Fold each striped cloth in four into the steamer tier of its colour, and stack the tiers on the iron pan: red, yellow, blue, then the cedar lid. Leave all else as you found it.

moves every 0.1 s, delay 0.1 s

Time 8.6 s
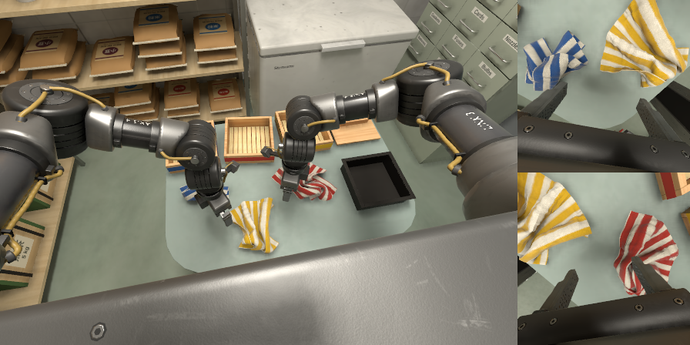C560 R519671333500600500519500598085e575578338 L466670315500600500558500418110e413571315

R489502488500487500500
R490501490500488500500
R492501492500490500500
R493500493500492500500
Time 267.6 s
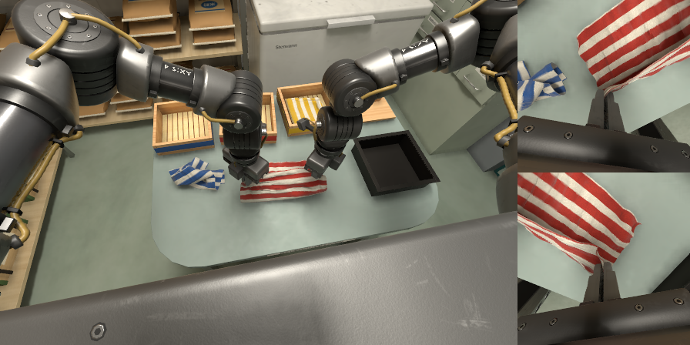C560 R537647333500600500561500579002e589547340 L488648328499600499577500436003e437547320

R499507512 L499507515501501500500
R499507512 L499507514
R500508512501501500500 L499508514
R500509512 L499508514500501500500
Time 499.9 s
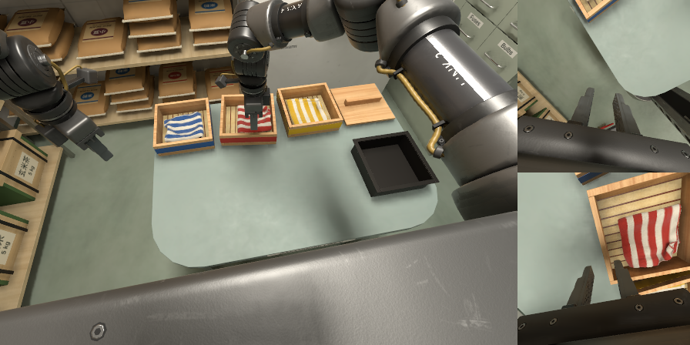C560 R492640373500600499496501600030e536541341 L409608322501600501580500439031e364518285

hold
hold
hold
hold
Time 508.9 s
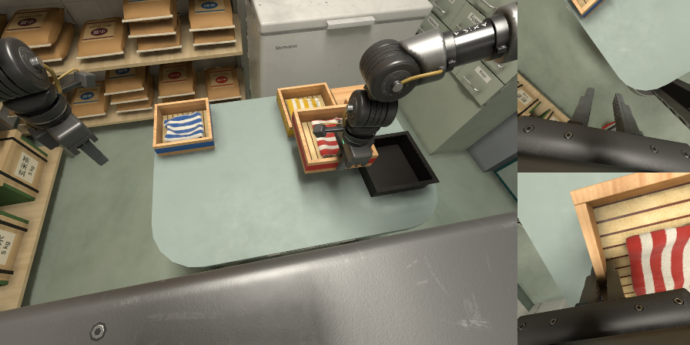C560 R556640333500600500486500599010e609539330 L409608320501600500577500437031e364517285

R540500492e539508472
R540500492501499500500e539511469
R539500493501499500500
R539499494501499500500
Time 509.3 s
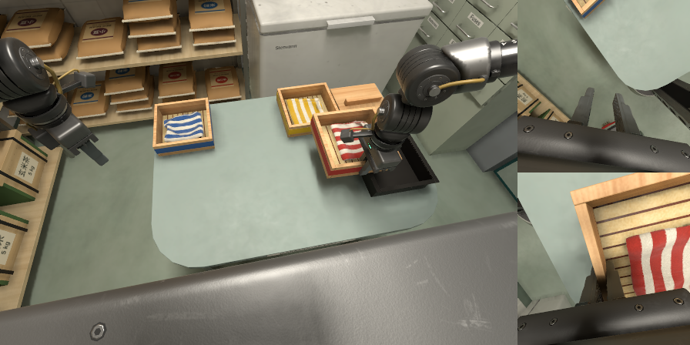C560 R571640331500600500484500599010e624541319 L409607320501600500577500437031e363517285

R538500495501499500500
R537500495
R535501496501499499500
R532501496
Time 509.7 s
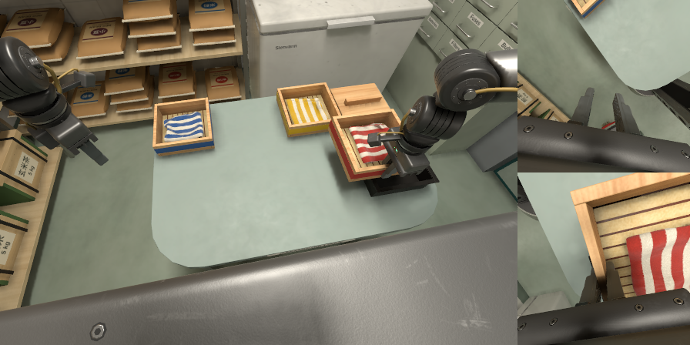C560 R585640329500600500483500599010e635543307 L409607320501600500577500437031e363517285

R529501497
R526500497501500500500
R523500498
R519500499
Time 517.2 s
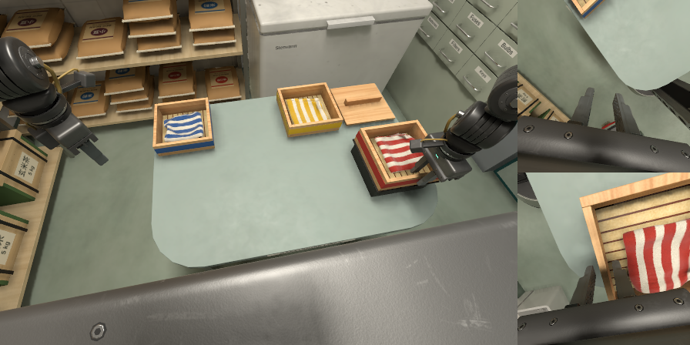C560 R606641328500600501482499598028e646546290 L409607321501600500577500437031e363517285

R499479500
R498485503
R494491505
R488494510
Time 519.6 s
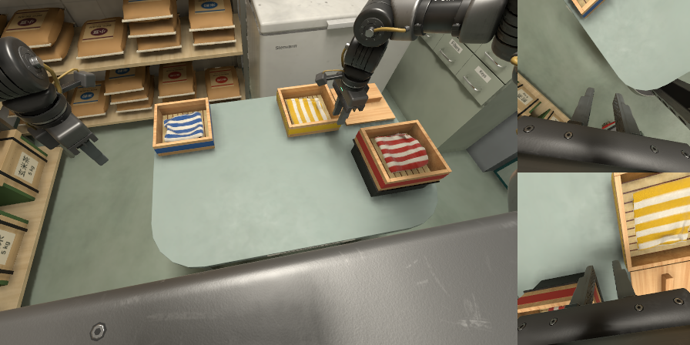C560 R555638378500600500481500598028e593543338 L409607320501600501577500437031e364517285

R480508522
R485506518
R488504515
R493502508
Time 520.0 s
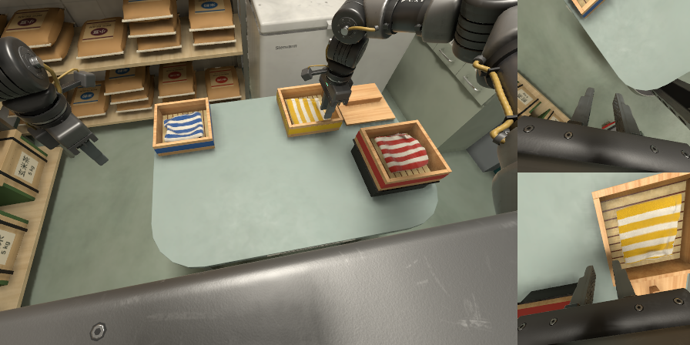C560 R548640385500600500481500598028e583546342 L409607320501600500577500437031e364517285

R497501503
hold
hold
hold
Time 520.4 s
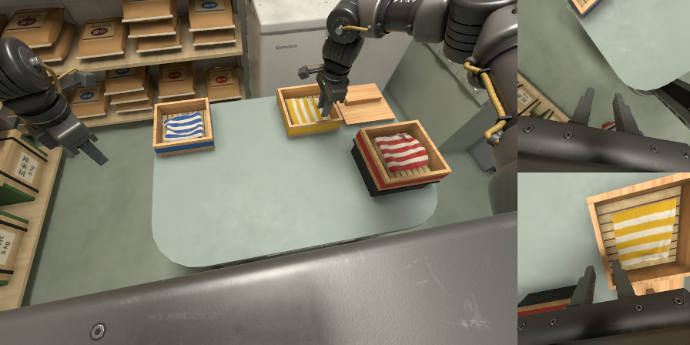C560 R548641386500600500481500598028e581546342 L409607320501600501577500437031e363517285

R499504500
R498508499
R497512499
R497513499
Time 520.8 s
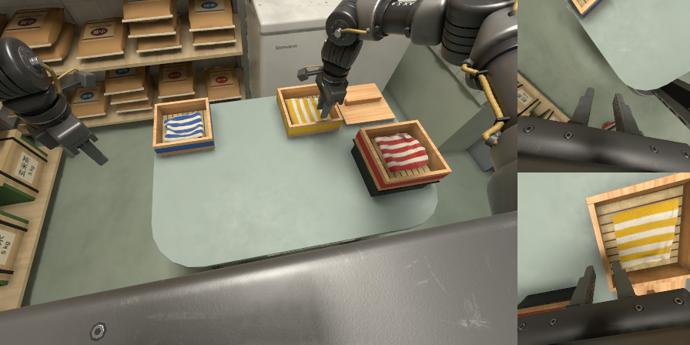C560 R547643386500600500481500598028e581548342 L409607320501600500577500437031e364517285

R496514500
R496515499
R497515499e494507501
R498515499
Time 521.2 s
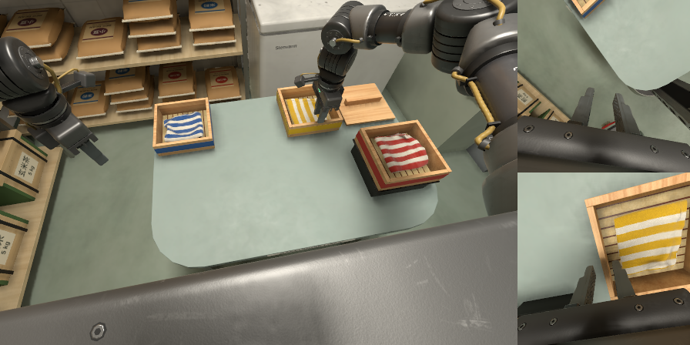C560 R546649386500600500481500598028e579551342 L409607320501600500577500437031e364517285

R499515500
R500515500
R500515500
R500515500
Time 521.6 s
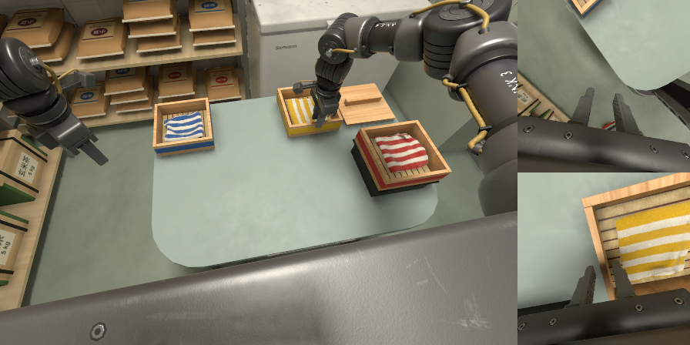C560 R545655386500600500481500598028e577555343 L409607320501600500577500437031e363517285

R500515499
R500515500
R500514500
R500513500
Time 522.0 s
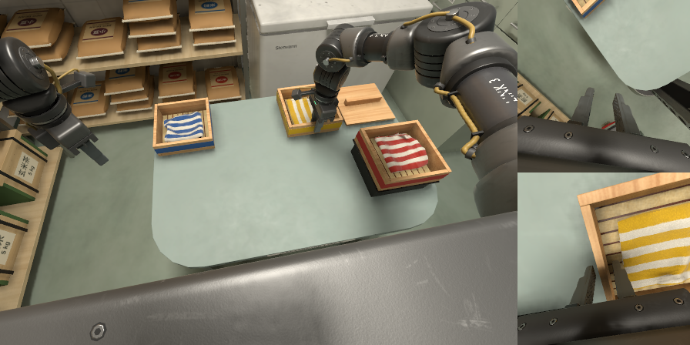C560 R545661386500600500481500598028e575559342 L409607320501600501577500437031e364517285

R500510500
R500508500
hold
hold
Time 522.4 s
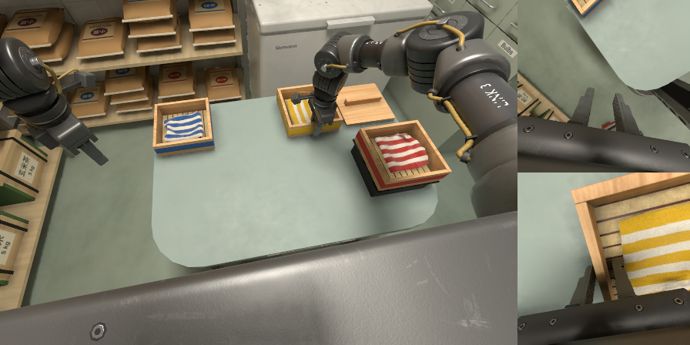C560 R545664386500600500481500598028e574561342 L409607320501600500577500437031e363517285

R500500500
R500500500500500500491
hold
hold
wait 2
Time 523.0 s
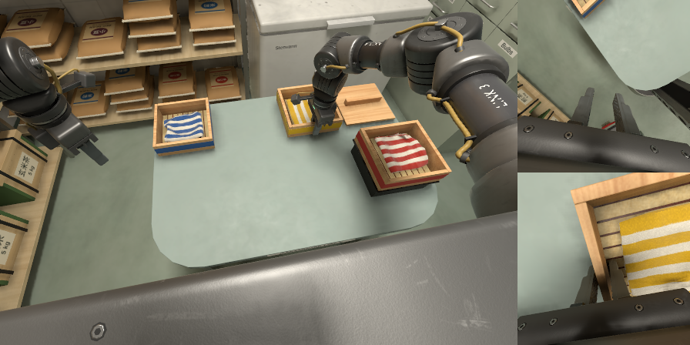C560 R545664386500600500481500598019e574562342 L409607320501600500577500437031e364517285

hold
R500500500500500500492
hold
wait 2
R500499500500500500489
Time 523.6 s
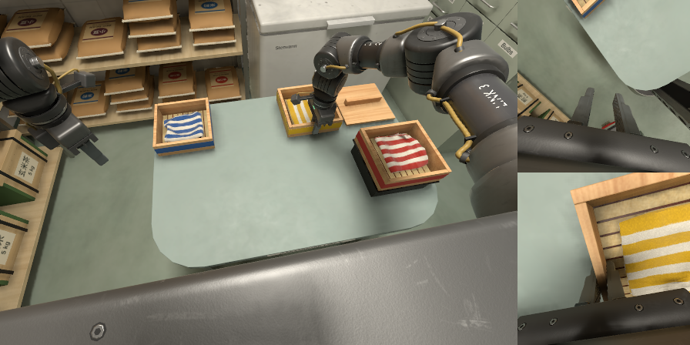C560 R545664386500600500481500598011e574562342 L409607320501600500577500437031e364517285

hold
hold
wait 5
R500496499
R500493499
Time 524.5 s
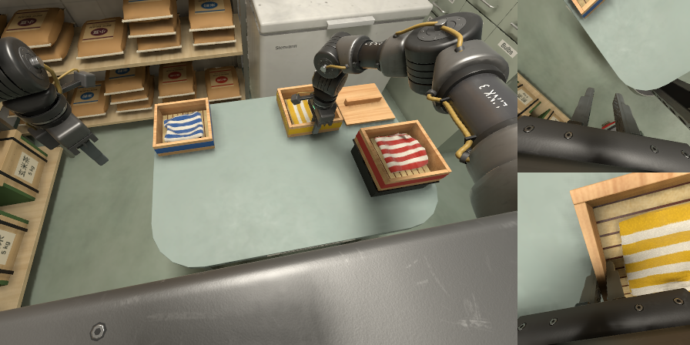C560 R545664386500600500481500598010e574561342 L409607320501600500577500437031e363517285

R500489499
R500487499
R500485499
R500483499
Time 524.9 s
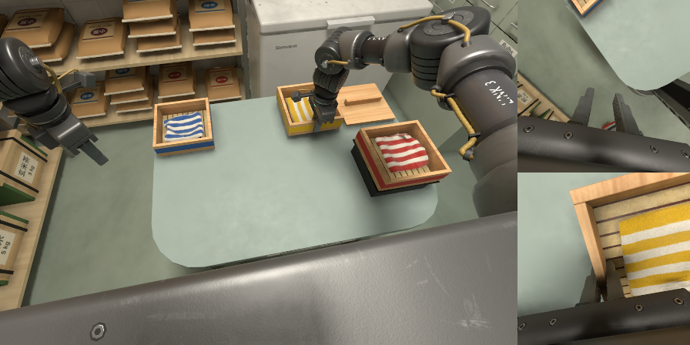C560 R545660385500600499481501598010e575559342 L409607320501600500577500437031e363517285

R500482499
R500482498
R500482497
R500480496
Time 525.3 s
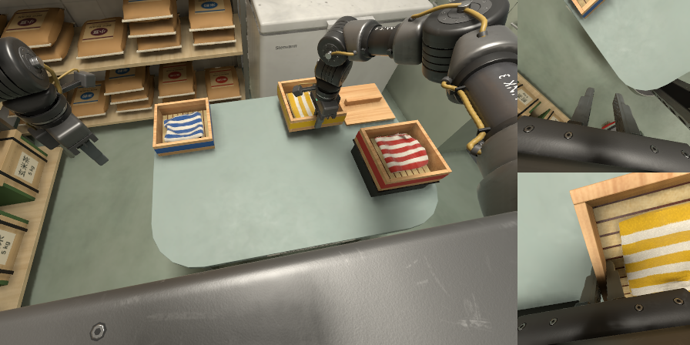C560 R545653384500600499481501598010e578554342 L409607320501600500577500437031e363517285

R501478493
R502476491e515481497
R502475489e516480497 Le500500500
R503474487e517481496
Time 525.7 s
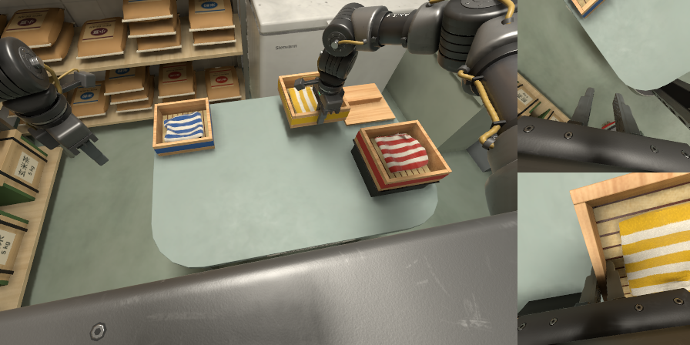C560 R546645381500600499481501598010e583548341 L409607320501600500577500437031e363517285

R503474486e518483495
R504474485e519484494
R504477483e517484494
R504478483501501501500
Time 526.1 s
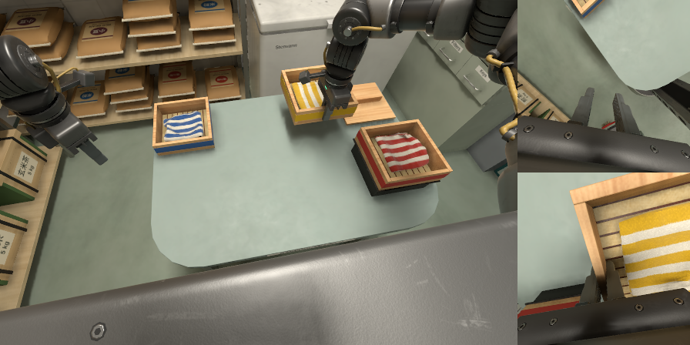C560 R547635376500600499481501598010e589541339 L409607320501600500577500437031e364516284

R504482482
R505486481
R506489481
R510491480
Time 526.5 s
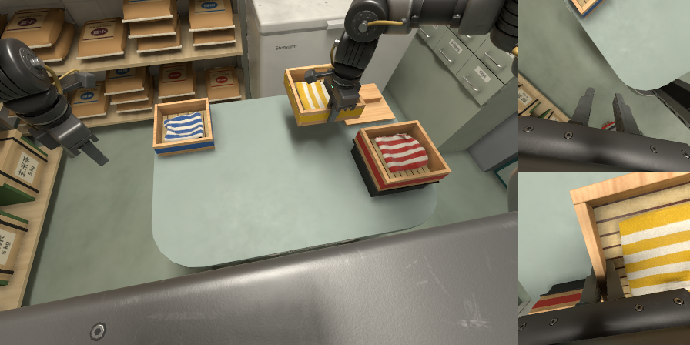C560 R549630369500600500482500598010e596538337 L409607320501600500577500437031e363517285

R516492478e522492489
R522492476e525486486
R527493474e528485483
R532493472e534491479
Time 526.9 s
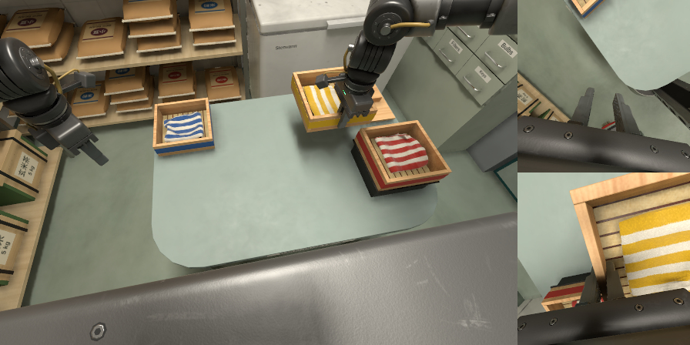C560 R557628360500600500482500598010e605534332 L409607320501600500577499437031e363517285

R534494472
R535495473
R535496474
R534496476
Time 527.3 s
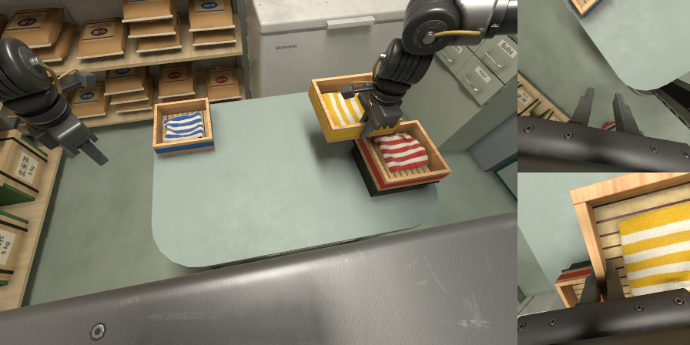C560 R570626350500600500482500598010e619534323 L409607320501600500577500437031e363517285

R531496477
R528497480
R526498482
R524499483
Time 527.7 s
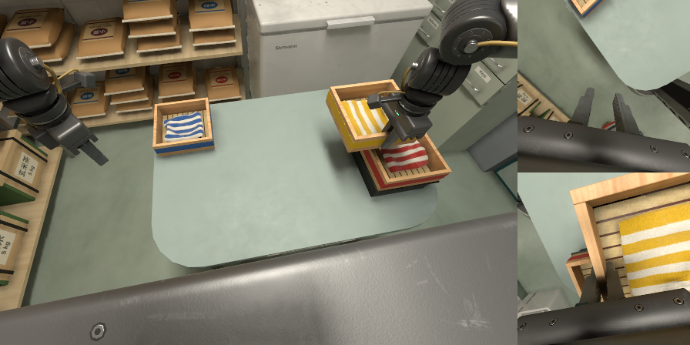C560 R581625342500600500482500598010e630535313 L409607320501600500577500437031e363517285

R524500483
R524500483
R524500484
R523500486
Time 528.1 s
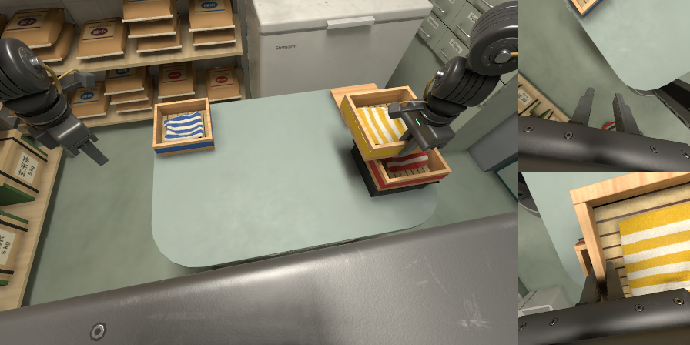C560 R590626336500600500482500598010e637537304 L409607320501600500577500437031e363517285

R522501486
R521501487
R518501489
R516501491
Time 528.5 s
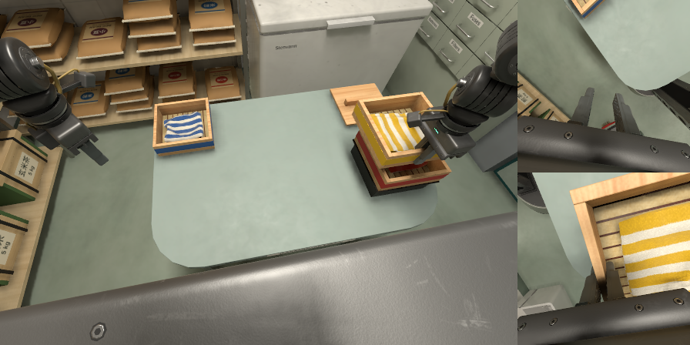C560 R597626331500600500482500598010e642539297 L409607320501600500577500437031e363517285

R514501493
R512502494
R509502496
R507503497
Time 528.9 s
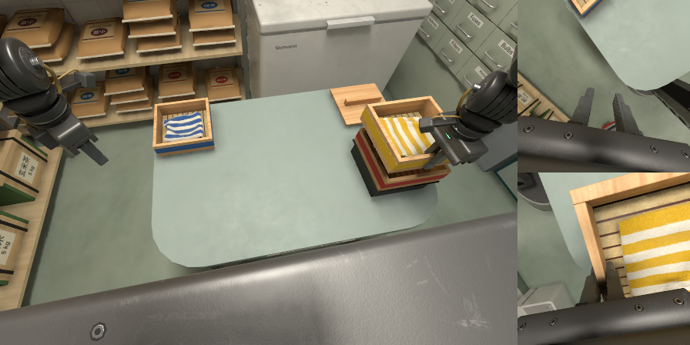C560 R603628328500600499482501598010e645542290 L409607320501600500577500437031e363517285

R505504498
R505505499
R504505499
R504505499
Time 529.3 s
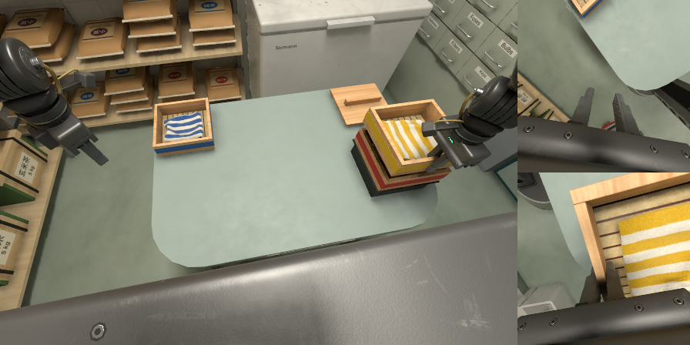C560 R605630328500600499482501598010e646543288 L409607320501600500577500437031e363517285

R502504499502500500500
R502503499
hold
hold
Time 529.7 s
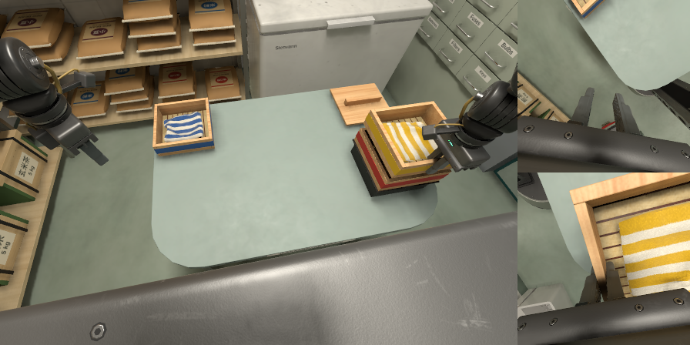C560 R606632327500600500482500598010e647544287 L409607320501600500577500437031e363517285

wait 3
R499500500
R499502501
R500504501500500500500
R500504501
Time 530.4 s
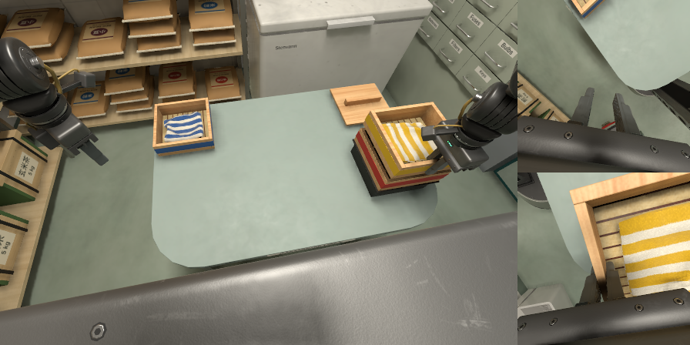C560 R606633328500600500482500598010e646544288 L409607320501600500577500437031e363517285

R500503500
R499503500
R499503499
R500502500
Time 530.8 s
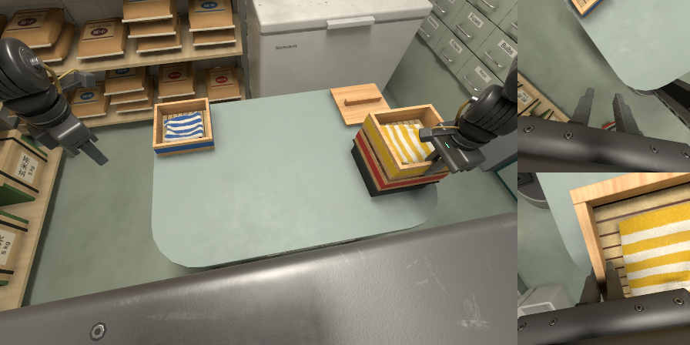C560 R606634328500600499482501598010e646544289 L409607320501600500577500437031e363517285

R500502500
R500501500
R500502499
R500501500
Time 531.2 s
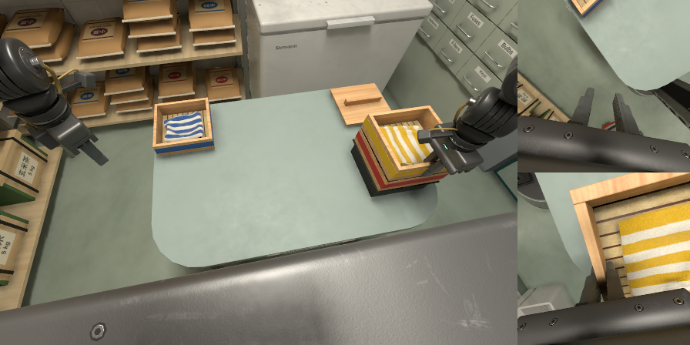C560 R606635328500600499482501598010e646544289 L409607320501600500577500437031e363517285

R500501500
R499501500
R499501500
R500502500
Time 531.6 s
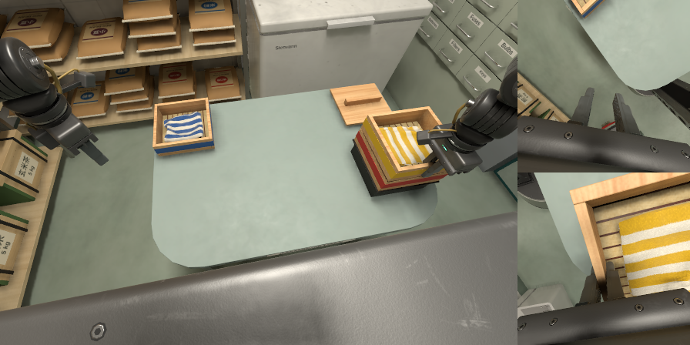C560 R606636328500600499482501598010e646545289 L409607320501600500577500437031e363517285

R500501500
R500502500
hold
R500502499
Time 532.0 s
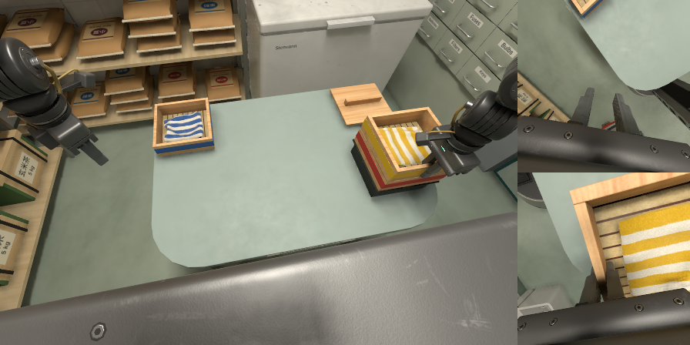C560 R606637328500600500482500598010e646545289 L409607321501600501577500437031e363517285

hold
R500499500
hold
hold
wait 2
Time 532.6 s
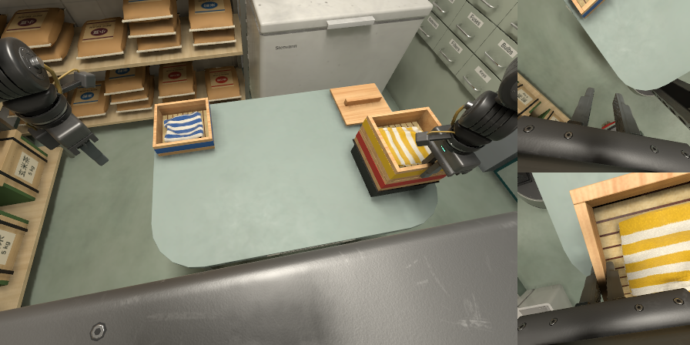C560 R606637328500600500482500598010e646545289 L409607320501600500577500437031e363517285

hold
R500500499500500500510
R500500499500500500508
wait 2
R500500500500500500510
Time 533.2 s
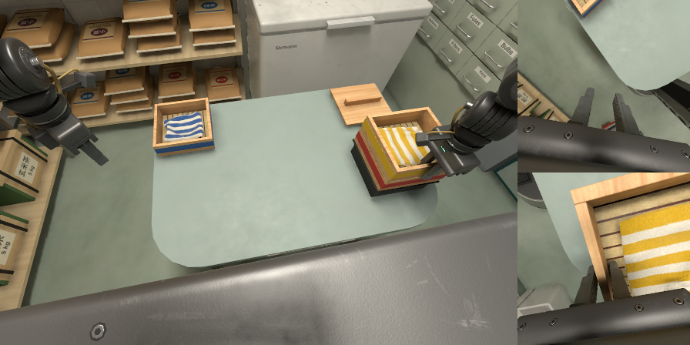C560 R606637328500600500482500598018e646545289 L409607320501600501577500437031e363517285

hold
R500499500
hold
hold
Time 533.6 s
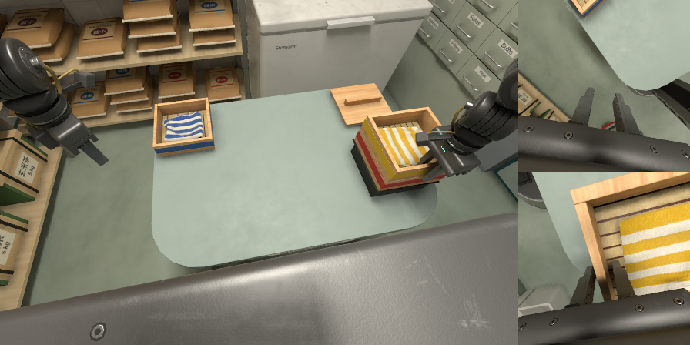C560 R606637328500600500482500598028e646545289 L409607320501600500577500437031e363517285

R500496500
R500492500
R499487500
R499485500
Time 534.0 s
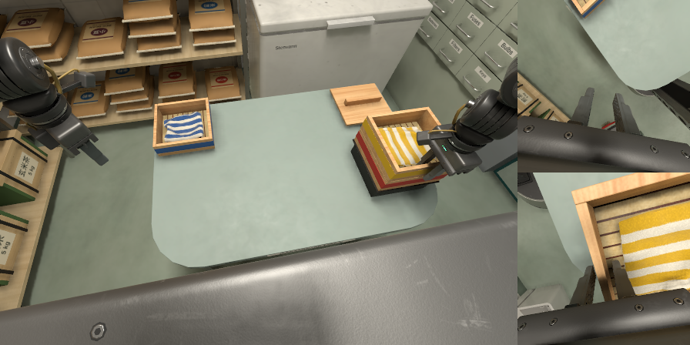C560 R606635328500600500482500598028e646544288 L409607320501600500577500437031e363517285

R500481500
R500478500
R500476500
R500476500
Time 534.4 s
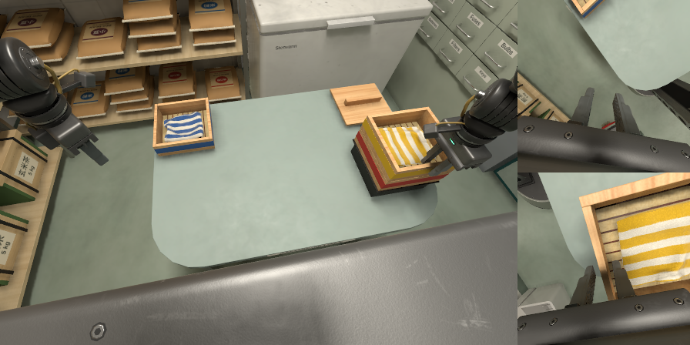C560 R606628328500600500482500598028e647543287 L409607320501600500577500437031e363517285

R500477501e500488499 Le500500500
R500478502499500500500e500483500
R501478505e498480502
R501479506e498481502
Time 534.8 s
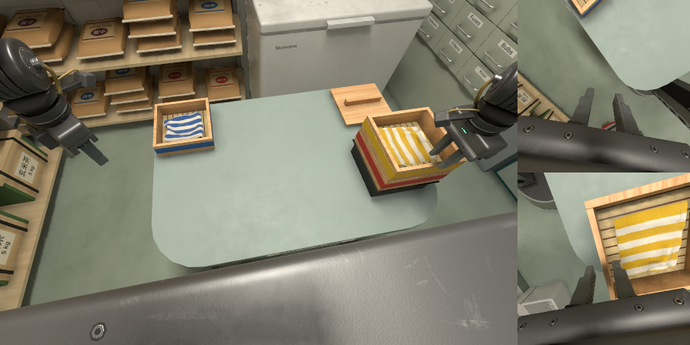C560 R606619328500600500482500598028e647538287 L409607320501600500577500437031e363517285

R502482507e496482503
R501486506e497486503
R501491504e499492501
Re499496501
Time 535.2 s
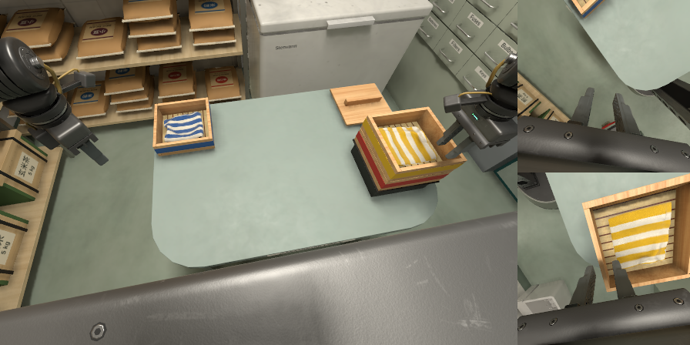C560 R607613331500600500482500598028e646533287 L409607320501600500577500437031e364517285

R501499500
hold
R500500500
B500500502
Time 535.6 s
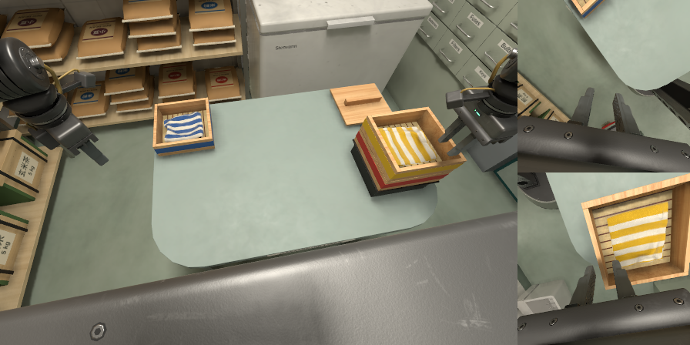C560 R607612331500600500482500598028e646532287 L409607320501600500577500437031e363517285

B500500511
B500500527
L499500499 B500500544
R497499501 L497501499 B500500558
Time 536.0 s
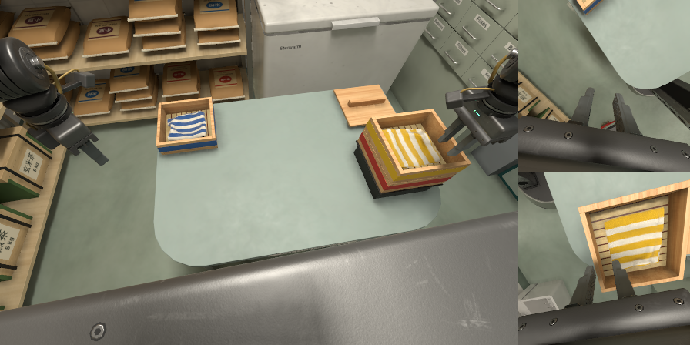C560 R606613331500600500482500598028e644532290 L409607320501600500577500437031e362517282

B500500568
L498500499 B500500573
B500500574
R500500500 B500500570
